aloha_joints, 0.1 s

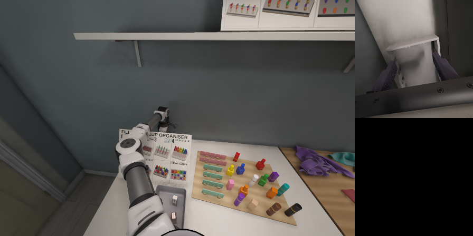R joints -42 86 94 56 91 84 78, 884 164 89, -1 0 -100, -100 3 1, 72. Torso joints 683. Base. Camera 258 9 712, 82 8 -57, 10 -99 0
[-0.737, 1.493, 1.649, 0.971, 1.585, 1.467, 1.364, 0.66, 0.683, 0.000, 0.000, 0.000]

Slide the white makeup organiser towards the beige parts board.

[-0.742, 1.488, 1.652, 0.983, 1.592, 1.453, 1.347, 0.66, 0.683, 0.000, 0.000, 0.000]
